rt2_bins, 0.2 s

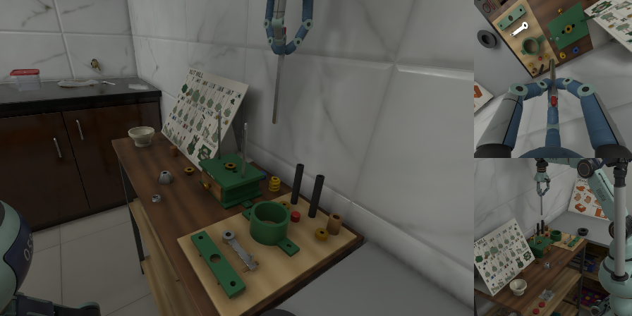R 558 -103 377, 1 -1 -100, 85 52 0, 5, tips 0 -10 146, 9 6 146, -10 5 146. Base. Camera 196 -485 394, 51 73 -45, 83 -55 4

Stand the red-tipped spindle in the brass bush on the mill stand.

0 116 161 116 128 128 128 255 128 128 128 128 128 128 128 128 128 128 128 128
